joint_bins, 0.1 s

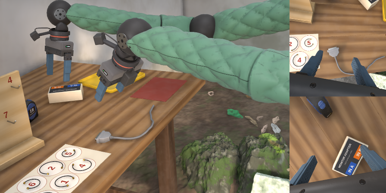R joints 54 59 -23 56 62 -94 -31, 830 -881 909, 22 6 -97, 23 -97 -1, 100. L joints 85 -12 -84 63 -99 58 3, 798 -507 961, 17 -56 -81, -96 -29 1, 66. Torso joints 602. Camera 1187 462 1390, -42 -82 -40, -87 48 -8

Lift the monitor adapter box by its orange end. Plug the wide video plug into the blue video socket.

126 128 130 126 122 135 151 231 125 125 120 127 105 120 163 154 128
